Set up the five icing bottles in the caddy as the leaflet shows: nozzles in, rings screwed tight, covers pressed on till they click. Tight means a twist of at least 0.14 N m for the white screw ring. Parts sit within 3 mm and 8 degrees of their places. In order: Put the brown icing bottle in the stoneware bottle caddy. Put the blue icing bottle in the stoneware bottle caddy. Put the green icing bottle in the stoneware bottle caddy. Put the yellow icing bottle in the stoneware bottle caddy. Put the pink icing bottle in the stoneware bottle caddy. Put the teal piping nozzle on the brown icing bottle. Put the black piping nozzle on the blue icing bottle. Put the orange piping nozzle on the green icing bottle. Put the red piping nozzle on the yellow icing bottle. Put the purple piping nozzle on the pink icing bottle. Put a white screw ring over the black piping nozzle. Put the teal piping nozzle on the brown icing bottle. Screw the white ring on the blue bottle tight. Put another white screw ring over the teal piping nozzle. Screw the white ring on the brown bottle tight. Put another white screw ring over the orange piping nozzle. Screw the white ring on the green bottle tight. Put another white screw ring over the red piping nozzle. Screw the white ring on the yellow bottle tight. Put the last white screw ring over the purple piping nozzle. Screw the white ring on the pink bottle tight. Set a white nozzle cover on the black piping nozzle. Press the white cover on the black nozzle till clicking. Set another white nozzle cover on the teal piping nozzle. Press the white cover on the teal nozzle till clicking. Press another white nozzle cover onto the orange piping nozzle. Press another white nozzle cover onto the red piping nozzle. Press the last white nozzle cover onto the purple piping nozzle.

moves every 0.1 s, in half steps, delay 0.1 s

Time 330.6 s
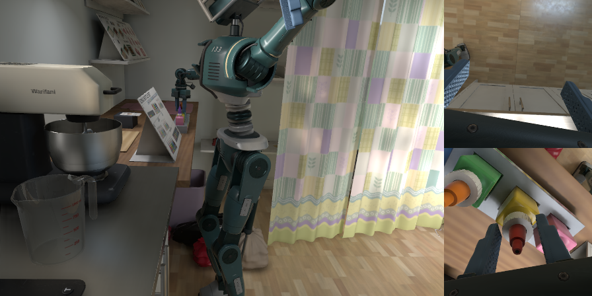C517 R441586718500600500587500450043e515524706 L538482432532595498492500400110e565453490

R500500500501380502500
R500500500501382502500e497484504
R500502500500382500500
R500500500500382500500e497484504
R500500500501380502500
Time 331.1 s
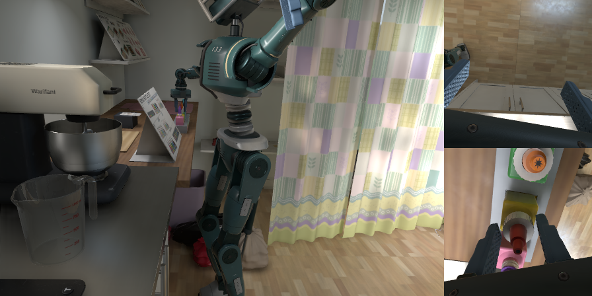C517 R441586718500600499585500553043e514518707 L538482432532595498492500400110e565453490

R500500500501382502500e501486502
R500500500503382501500
R500500500501382502500e497490502
R500500500500382500500
R500500500500382500500e497490502
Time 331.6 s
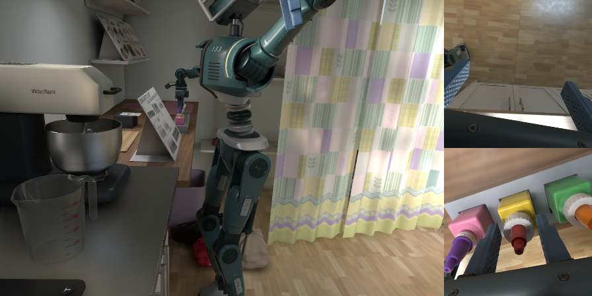C517 R441586718500600500494500600043e513514708 L538482432532595498492500400110e565453490

R500500500500382500500
R500500500501382502500e498492501
R500500500501382502500
R500500500501382502500e498490501
R502500499500382500500e498492501
